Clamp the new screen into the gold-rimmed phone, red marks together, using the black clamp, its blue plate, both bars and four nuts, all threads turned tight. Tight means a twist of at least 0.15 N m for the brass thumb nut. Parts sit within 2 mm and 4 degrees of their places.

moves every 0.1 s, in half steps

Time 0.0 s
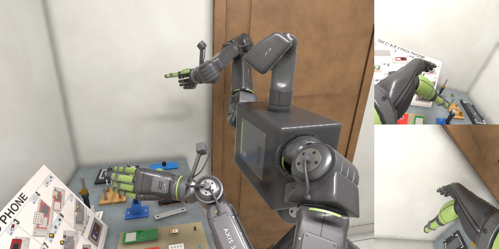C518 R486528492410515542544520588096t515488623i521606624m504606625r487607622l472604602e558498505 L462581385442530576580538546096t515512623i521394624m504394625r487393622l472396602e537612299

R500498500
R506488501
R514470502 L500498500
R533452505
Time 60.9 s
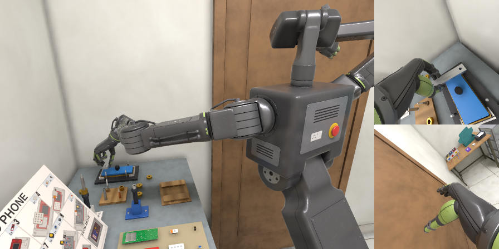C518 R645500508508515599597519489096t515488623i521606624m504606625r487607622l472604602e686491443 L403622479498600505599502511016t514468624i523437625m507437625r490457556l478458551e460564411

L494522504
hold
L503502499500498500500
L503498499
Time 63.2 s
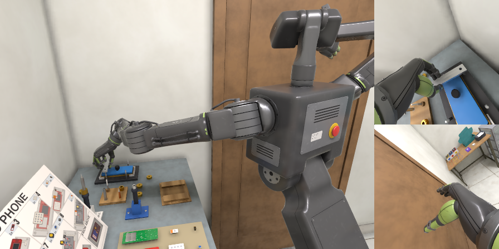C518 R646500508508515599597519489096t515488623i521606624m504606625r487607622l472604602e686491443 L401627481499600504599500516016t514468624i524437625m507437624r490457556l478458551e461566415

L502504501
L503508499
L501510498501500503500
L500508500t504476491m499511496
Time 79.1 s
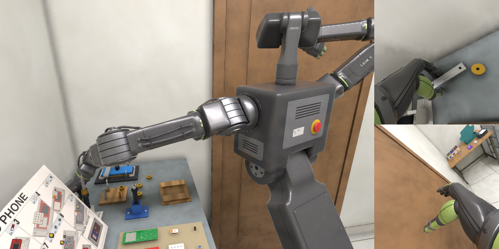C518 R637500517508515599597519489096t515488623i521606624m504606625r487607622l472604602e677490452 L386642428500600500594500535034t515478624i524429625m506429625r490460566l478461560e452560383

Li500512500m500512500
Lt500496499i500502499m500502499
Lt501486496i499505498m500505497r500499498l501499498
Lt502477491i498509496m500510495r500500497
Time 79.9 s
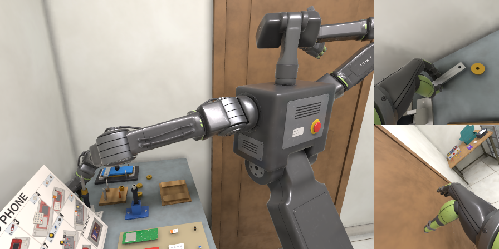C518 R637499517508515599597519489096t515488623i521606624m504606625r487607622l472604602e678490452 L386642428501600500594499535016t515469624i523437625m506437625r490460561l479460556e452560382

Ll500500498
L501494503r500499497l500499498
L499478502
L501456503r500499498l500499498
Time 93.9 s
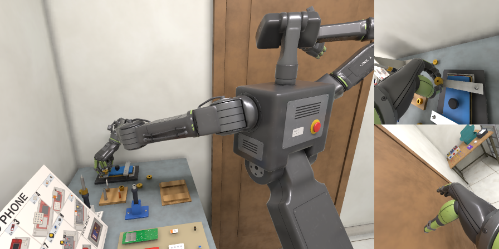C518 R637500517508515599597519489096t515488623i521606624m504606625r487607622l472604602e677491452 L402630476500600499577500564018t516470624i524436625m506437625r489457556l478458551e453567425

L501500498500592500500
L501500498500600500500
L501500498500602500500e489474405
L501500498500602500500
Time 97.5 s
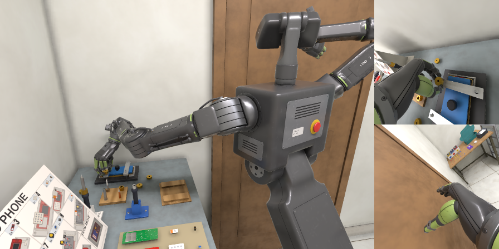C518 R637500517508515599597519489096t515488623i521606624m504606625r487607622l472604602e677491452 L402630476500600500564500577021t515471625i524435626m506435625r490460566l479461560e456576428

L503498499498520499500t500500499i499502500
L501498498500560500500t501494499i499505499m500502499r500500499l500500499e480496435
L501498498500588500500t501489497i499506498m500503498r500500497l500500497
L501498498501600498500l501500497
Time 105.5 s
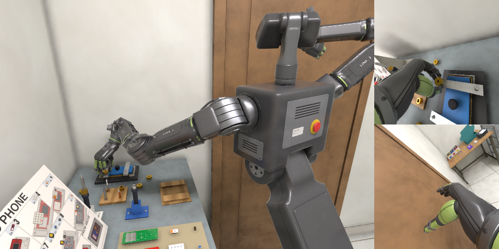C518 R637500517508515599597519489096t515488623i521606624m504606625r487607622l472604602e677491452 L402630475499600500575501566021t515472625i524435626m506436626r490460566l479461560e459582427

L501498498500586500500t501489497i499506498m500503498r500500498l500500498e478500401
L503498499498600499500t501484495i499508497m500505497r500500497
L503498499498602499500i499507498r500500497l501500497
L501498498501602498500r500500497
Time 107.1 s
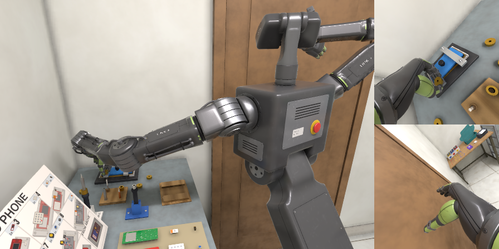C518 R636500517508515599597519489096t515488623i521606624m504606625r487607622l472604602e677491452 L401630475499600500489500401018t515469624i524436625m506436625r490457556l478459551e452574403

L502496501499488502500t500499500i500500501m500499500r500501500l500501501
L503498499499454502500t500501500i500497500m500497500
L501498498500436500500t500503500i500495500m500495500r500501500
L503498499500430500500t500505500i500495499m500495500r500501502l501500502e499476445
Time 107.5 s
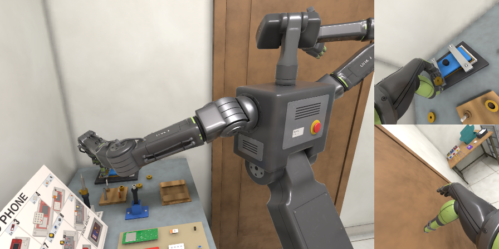C518 R637500517508515599597519489096t515488623i521606624m504606625r487607622l472604602e677491452 L401630475499600500521500402025t515472624i524432626m506432625r490459556l478460552e453574396

L504498502502430501500t500505500r500501506l501501504
L505498503502430501500l501501503e505494471
L505498503500430500500i499499500l501502503e509520491
L503498504500422500500r500500502l501501503e514544509
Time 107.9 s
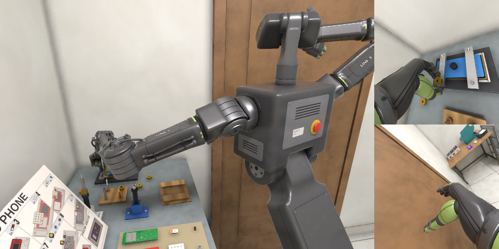C518 R637500517508515599597520489096t515488623i521606624m504606625r487607622l472604602e677491452 L402630475499600499567500425031t515476624i524430625m506430625r490460562l479461556e453572390

L500498500500410500500r500500502l500500502
L500498500500402500500r500500502l500500502
L499496502500398500500r500500502
L501498503499396502500r500500502
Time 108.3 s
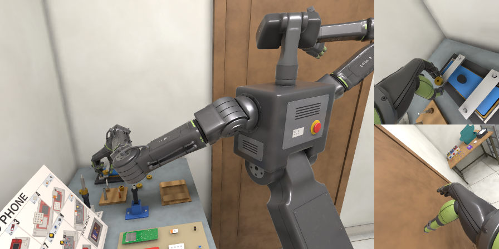C518 R637499517508515599597519489096t515488623i521606624m504606625r487607622l472604602e677491452 L402630475500600500599500488032t515476624i523430625m506430625r490460565l479462559e456582399

L501498503499396502500t500499500l500499501
L503498504500396500500t501497500m500501500
L504498502498398499500t501493499i500503500m500503500r500500499l500499499
L504498502498412499500t500496500i500510500m501510500r500500501l501500500
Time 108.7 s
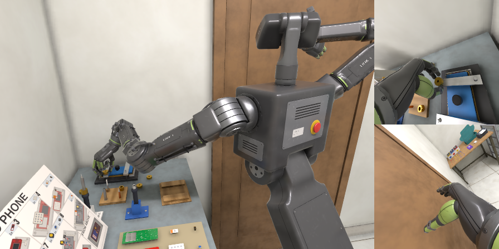C518 R637500517508515599597519489096t515488623i521606624m504606625r487607622l472604602e677491452 L402630475499600500580500560025t515472624i523431625m506432625r490460565l478461559e459586421

L504496502498432499500t500497500m501504500r500500501
L503496499498470499500t500503500i500504500m500505500l500500501
L504498500498516499500t500498499i500500499m500501499
L503500499498556499500t501492498i499503498m499504498r500500497l500500498e485508433
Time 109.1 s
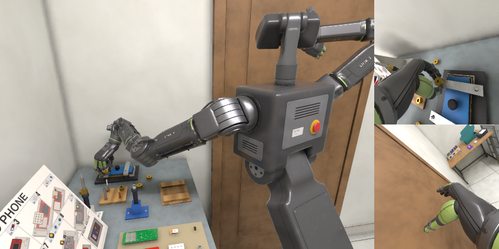C518 R636500517508515599597519489096t515488623i521606624m504606625r487607622l472604602e677491452 L402630475499600499574501567021t515472624i524435625m506436625r490460566l479461560e461585429

L503498499500584500500t501487497i499506498m500506497
L503498499501600498500t500492498i499504499m500504498r500500497l501500497
L501498498501602498500m500504499r500500497l501499497
L501498498500602500500t500492498i499505499r500500497
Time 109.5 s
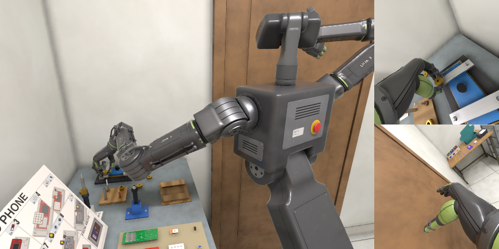C518 R637500517508515599597519489096t515488623i521606624m504606625r487607622l472604602e677491452 L402630475499600499600501501019t516470623i523435625m506436625r490460562l479460556e457585407

L503498499500602500500t500490497i499506498m500505498r500500497l500500498
L503498499501600498500t500489497m500506498r500500497l500500498
L500498500501594498500i499507498l500500498e489456448
L500498500500586500500t500491498r500499497l500499498
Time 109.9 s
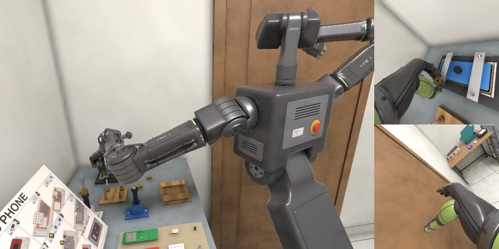C518 R636500517508515599597519489096t515488623i521606624m504606625r487607622l472604602e677491452 L402630475498600499575500434019t515469623i523435625m506436625r491460559l479460553e455577392

L500496500500580500500l500499498
L500498500501574498500
L500498500501574498500t501490497r499499499l500499499
L500498500501574498500
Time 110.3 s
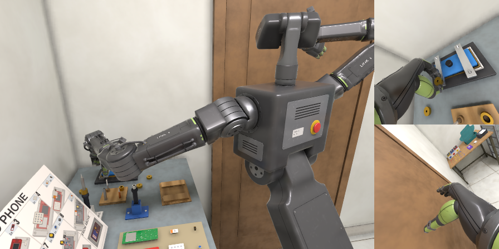C518 R637500517508515599597519489096t515488623i521606624m504606625r487607622l472604602e678491452 L402630475498600499528500404019t515470624i523436625m506436625r490458556l478458551e454575392

L500498500500574500500
L502498501500568500500t500490497r500499499
L502498501500556500500t500491498i500505499m500505498
L502498501500520500500t500496499i500502499m500502499
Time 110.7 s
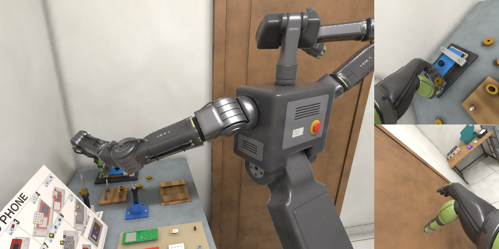C518 R636500517508515599597519489096t515488623i521606624m504606625r487607622l472604602e677491452 L401630475499600500485500401019t515470624i524436625m506437625r490458556l478458551e453577405

L502498501499476502500t500501500i500499500m500499500r500501500
L503498499499446502500t500502500i500496500m500497500
L504496497500432500500t501503500i500495500m500495500
L503496499502426501500
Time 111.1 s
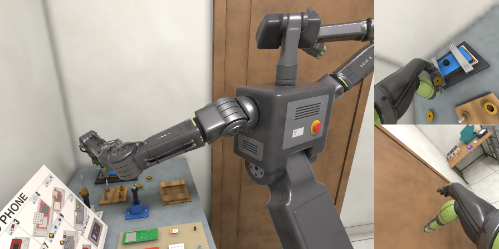C518 R637499517508515599597519489096t515488623i521606624m504606625r487607622l472604602e677491452 L402630475499600499525500403026t515473624i524432625m506432625r490459556l478458551e454576396

L504498502502424501500e505496460
L505498504502424501500t500502500m500498500r500500503l500501503e512524484
L504498506500418500500r500501503e523554508
L504500502500408500500i500499501r500501507l501502506e524562529
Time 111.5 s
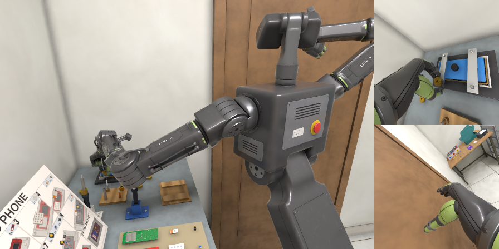C518 R637499517508515599597519489096t515488623i521606624m504606625r487607622l472604602e677491452 L402630475499600500575501433030t515475624i524431625m506430625r490459559l478459554e456581392

L500498500500400500500t500501501l500501503
L500498500500396500500r500500503l500500503
L501498503500394500500r500500502l500500502
L501498503498396499500t500501500r500500502
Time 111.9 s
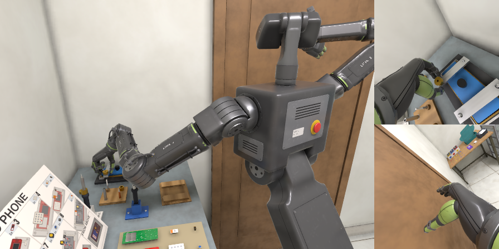C518 R637500517508515599597519489096t515488623i521606624m504606625r487607622l472604602e677491452 L402630475499600501600501504031t515476625i524430626m506430625r490460564l478460558e460590404

L501498503498396499500t500497499i500502499r500500502l501501502
L504498502498396499500t500492498i499504499m500502499r500499500l501500500
L505498503498406499500t500495500i500505500m500509500r500500501l501500501
L505496503498426499500m500509501
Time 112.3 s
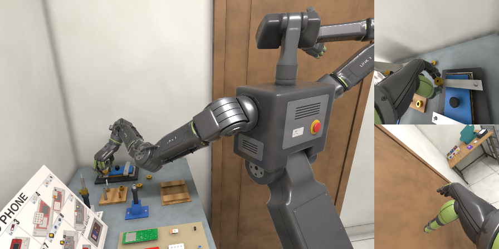C518 R637500517508515599597519489096t515488623i521606624m504606625r487607622l472604602e677491452 L402630476499600501573500568022t515471624i524434625m506434625r490460566l479461559e464590427

L504496500498452499500t500504501i500504501m500503501
L504498500498478499500t500498500i500501500m500500499
Lt501492498i499503499m500502498r500500497l500500498
Lt501486496i499506497m500505497
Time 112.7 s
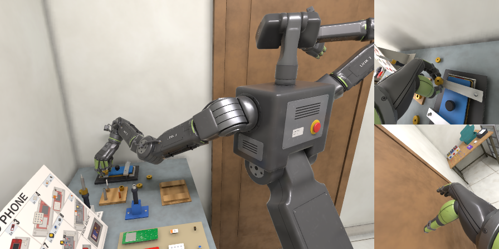C518 R637500517508515599597519489096t515488623i521606624m504606625r487607622l472604602e677491452 L402630476500600500561500579020t515470624i524435626m506435625r490460564l479461558e465587435

Lt501491497i499505498m500504498r500500497l500500497
L503498499500508500500t500492498i499506498m500505498r500500497
L501496498498526499500i499506499m500505499r500500497l501499498
L501496498498550499500t500493499r500500497l501499498e490518442
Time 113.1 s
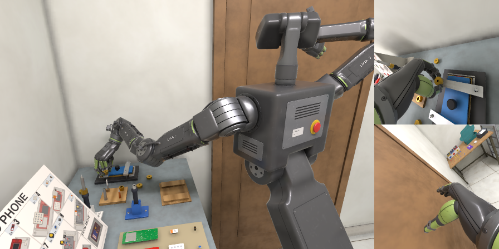C518 R637500517508515599597519489096t515488623i521606624m504606625r487607622l472604602e677491452 L402630476500600499572501570019t515469624i524435625m506436625r490460561l479460555e465588433

L501498498500576500500r500500497l500499498
L501498498501594498500
L501498498501602498500t500491498r500499497l500500498
L501500498500604500500t500490497l500499498e482488392
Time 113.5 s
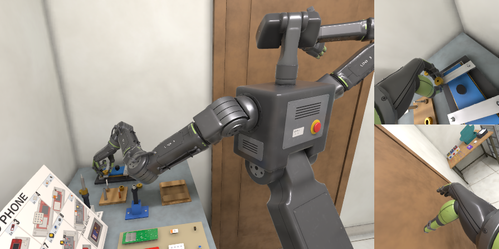C518 R637500517508515599597519489096t515488623i521606624m504606625r487607622l472604602e677491452 L402630475500600499599501517019t515470624i524436625m506436625r490460558l479459553e461592412

L501500498500602500500t500488496i499506498m500505498l500499498
L500500500501600498500t501487496i499507498m499506498r499499499
L500498500501598498500
L500498500501594498500r499498499l500500499e485460457
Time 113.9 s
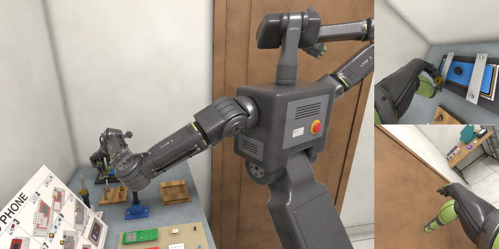C518 R637500517508515599597519489096t515488623i521606624m504606625r487607622l472604602e677491452 L402630475498600498578500437018t515469624i524435625m505436625r490458556l478458552e458585395

L498498499501588498500
L498498499501582498500
L499498502500578500500
L499500502500578500500
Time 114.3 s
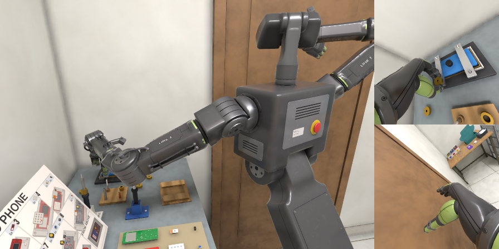C518 R637500517508515599597520489096t515488623i521606624m504606625r487607622l472604602e677491452 L401630475498600499528499404018t516469624i524435625m505437625r490457556l478458551e456581394

L499498502501576498500
L501498503501566498500
L502498501500548500500t499491498i499505499m500503499
L502498501499506502500t500497500i500501500m500501500
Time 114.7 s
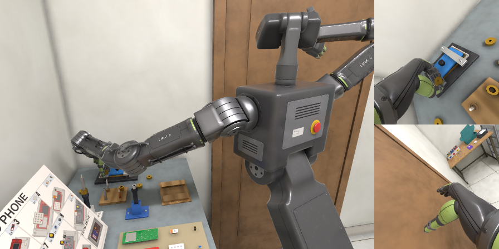C518 R636500517508515599597519489096t515488623i521606624m504606625r487607622l472604602e677491452 L401630475498600500488500401019t516470624i524435625m505437625r490457556l478458551e454580406

L502498501497466501500t500501500i500499500m500499500
L503498499498436499500t500503500i500496500m500496500
L504500500500422500500t500504500i500495500m500495500e515518441
L505500503502416501500m500496500e524538463
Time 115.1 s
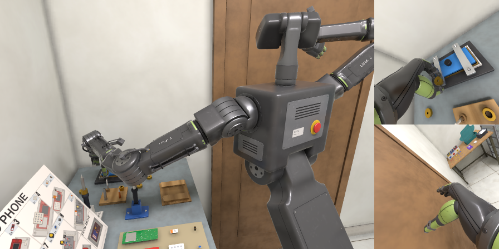C518 R637500517508515599597519489096t515488623i521606624m504606625r487607622l472604602e677491452 L401630475498600499535499406027t516474625i524431626m505433625r490457556l478458551e456582396

L505498504502412501500t500503500m500497500r500501502l500501501e533560496
L504498502500408500500r501503503l501503503e534560518
L502498501499402502500m501499500r500501505l501502505
L501498503499398502500t499501500m501499500r500501504
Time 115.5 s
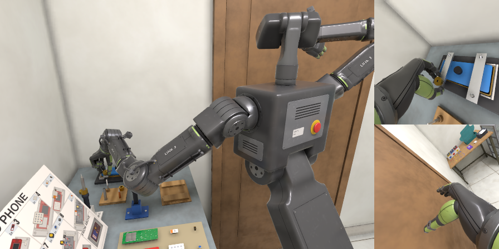C518 R637500517508515599597519489096t515488623i521606624m504606625r487607622l472604602e677491452 L402630475499600499587501451031t516476624i524430626m506430625r490459560l478461555e462593398

L501498503500396500500
L503498504500396500500r500500502l500500502
L503498504497396501500r500500502
L504498502497396501500t500497500i500502500m500501500r500500504l501500503
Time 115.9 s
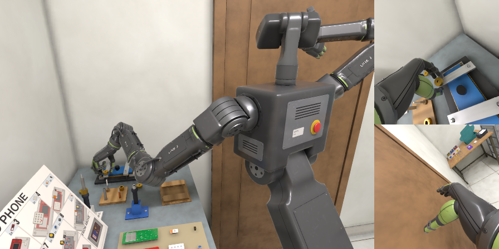C518 R637500517508515599597519489096t515488623i521606624m504606625r487607622l472604602e677491452 L401630475499600500599501517031t515476624i524430626m506430625r490459563l478461557e466598415

L504498502498396499500t501492498i500504499m500503499r500500502l501500501
L504498502498406499500t500495500i500506500m500509500r500500502l500500502
L505496503498426499500t500499500m500504500l500500501
L504496502498462499500t500503500i500504500m500504500
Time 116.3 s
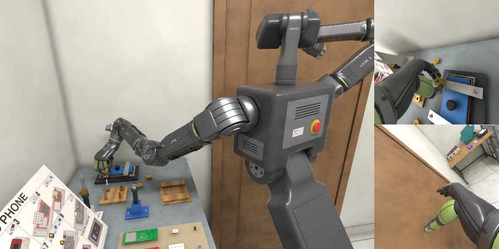C518 R637500517508515599597519489096t515488623i521606624m504606625r487607622l472604602e677491452 L401630475499600500564501577022t515472624i524435626m507434626r490459566l478461559e468591436

L504498502498508499500t500499500i500501500m500502500
L503498499498550499500t501493499i499504499m500504499r500500499l501500499
L504498497501580498500t501487497i499506498m499507497r500500497l501500497e491540410
L503498499501596498500t501487497i499507498
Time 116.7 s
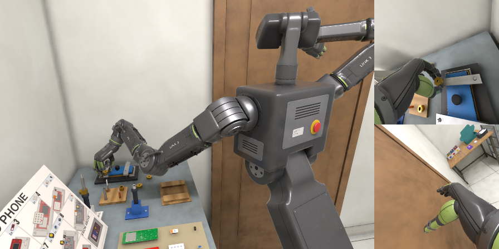C518 R637500517508515599597519489096t515488623i521606624m504606625r487607622l472604602e677491452 L402630475500600499590501544019t516470624i524436625m506436625r490459564l479461557e468595428

L503498499500602500500t500487497i499508498m500507498r500500497l501500497
L501498498500602500500m500507498r500500497
L501498498501602498500l500500498
L500498500501602498500t499488496r500500497l500500498
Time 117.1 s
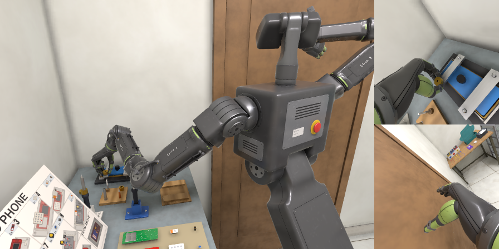C518 R637500517508515599597519489096t515488623i521606624m504606625r487607622l472604602e677491452 L402630475499600498598501479018t516469624i524436625m506436625r490460561l479461555e465597406

L500500500501602498500
L500498500501600498500r500499497l500499498
L500498500501594498500
L500498500501590498500e477462498
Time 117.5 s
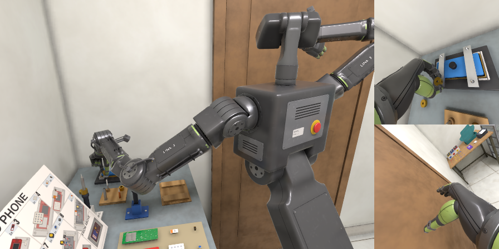C518 R637499517508515599597519489096t515488623i521606624m504606625r487607622l472604602e677491452 L402630475499600499551500414018t515470624i524437625m506437625r490459557l479460552e461590396

L500498500501590498500i499506498r500499499l500499499
L500498500500588500500
L499498502500576500500
L499498502500560500500t500489497i499505498m500505498l500499499
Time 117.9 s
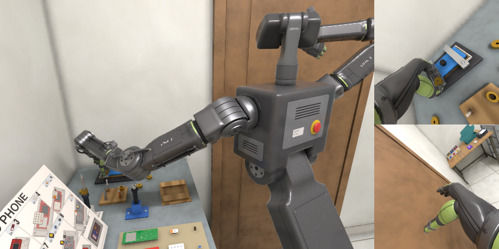C518 R637500517508515599597520489096t515488623i521606624m504606625r487607622l472604602e678491452 L401630475498600499494499400018t516470624i524437625m506437625r490458557l478459552e456584405

L502498501500520500500t499495499i499502499m500502499
L502498501500476500500t499501500i500499500m500499500l500501500
L504498502500438500500t499502500i500497500m500497500l500501501e522540453
L505498503500412500500t500504500i500495500m500495500e540566461
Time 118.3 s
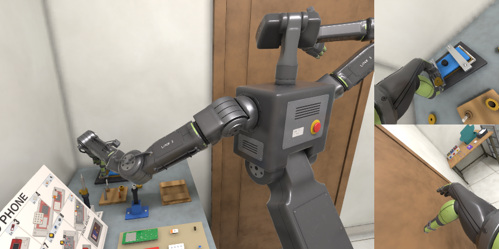C518 R636499517508515599597519489096t515488623i521606624m504606625r487607622l472604602e677491452 L401630475499600499518499402023t515473624i524435625m506435625r490458557l478459552e458586403

L504500502499402502500t500505500i500494500m500493500r500501502l500500502e543566478
L502498501499400502500t500504500i500496500m500496500r500502506l501501505
L502496501501400503500t500502500
L502498501499398502500l500500502e529536538
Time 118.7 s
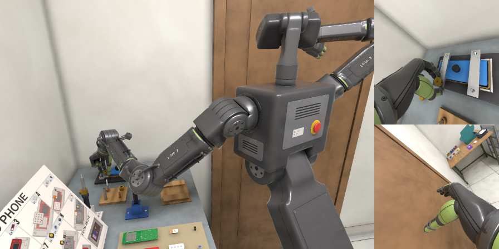C518 R637500517508515599597520489096t515488623i521606624m504606625r487607622l472604602e677491452 L402630475499600499580501440032t515477624i524430625m506430625r490460562l478460556e465598401

L501500503500396500500r500500502l500500502
L503498504499398502500r500500502
L503498504497398501500r500500502
L501498503497396501500t500498500i500501500m501502500r500500502l501501502
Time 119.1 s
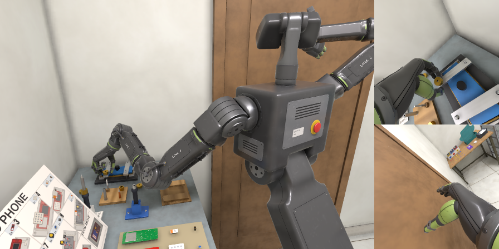C518 R637500517508515599597519489096t515488623i521606624m504606625r487607622l472604602e677491452 L402630475499600500599501513032t515477624i524430625m506430625r490460564l478460558e471602416

L501498503497396501500t500497500
L503496504497398501500t500499500i500500501m500501500
L504496502498414499500t500496500i500509500m500505500
L504496502498434499500t500496500i500505500
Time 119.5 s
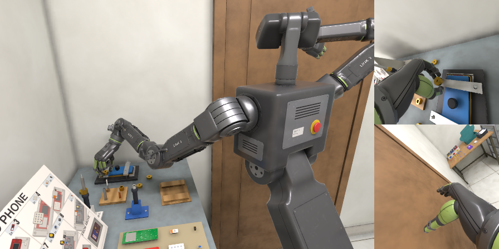C518 R637500517508515599597519489096t515488623i521606624m504606625r487607622l472604602e677491452 L401630475500600499568501573024t515473624i524435626m506434625r490460566l479461559e472595438

L503498499500476500500t500496500i500506500m500505500
L504498500500522500500t500496500i499500500m500500499
L503498499500560500500t500496500m500500499
L503498499500586500500t500499499i499504499m500502499e498548411
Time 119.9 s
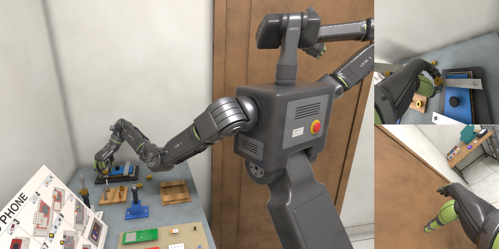C518 R637500517508515599597519489096t515488623i521606624m504606625r487607622l472604602e677491452 L402630475500600499583501556021t516470625i523434626m506433625r490460566l479461559e472597435

L501498498500600500500t500495498i500508498m500506499r500500499l500499499
L501498498499602497500t500489497i499510498m500509498r500500497l500500497
L502498501499602497500t500487496l501500497
L504498502501602498500r500500497l501500497
